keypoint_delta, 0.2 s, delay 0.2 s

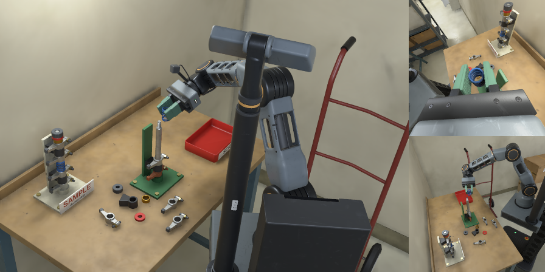R -47 904 1352, -70 42 -58, -64 1 77, 27. Base. Camera 1202, 5 59 81, 100 -8 0

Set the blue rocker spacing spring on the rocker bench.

R547579473470500533505500497 B500500500
